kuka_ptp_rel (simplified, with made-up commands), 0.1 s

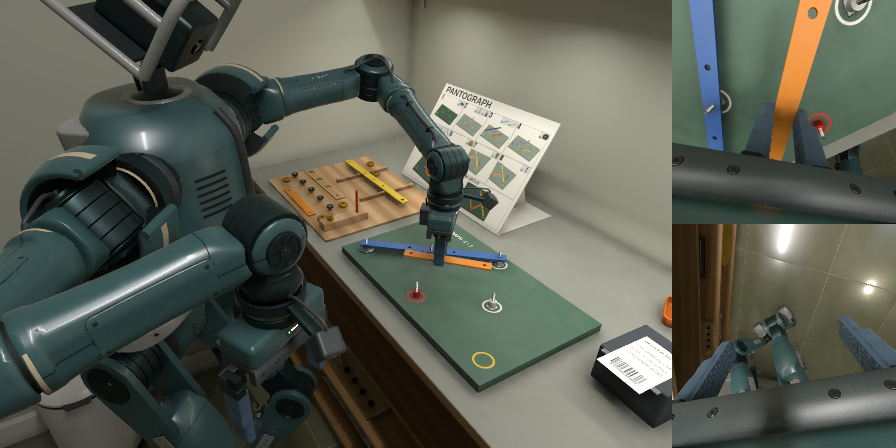R joints 130 80 -116 132 -77 96 -106, 311 -312 231, -1 0 -100, -38 -92 0, 110. L joints 96 41 -112 98 91 -72 49, 474 196 87, 1 1 -100, -12 -99 -1, 21. Torso joints 394. Base. Camera 466 -663 676, -20 83 -52, 97 22 -3

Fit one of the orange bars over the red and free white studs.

R: PTP_REL {A1 -1.34, A2 0.07, A3 1.63, A4 -0.07, A5 0.05, A6 0.39, A7 0.04}
L: PTP_REL {A1 -0.34, A2 -3.19, A3 -0.01, A4 -2.57, A5 0.97, A6 0.04, A7 1.92}
L: GRIP(0.0)
SET_torso({t1 -1.0})
